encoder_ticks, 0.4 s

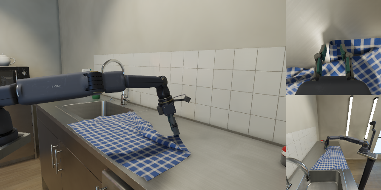R joints -10 80 72 39 -82 71 41, 715 295 950, 32 5 -94, 14 -99 -1, 42. Camera 641 -544 1247, -9 98 -17, 100 9 2
1932,2962,2862,2494,1116,2858,2519,42

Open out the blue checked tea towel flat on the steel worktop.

1940,2973,2837,2534,1097,2819,2563,42
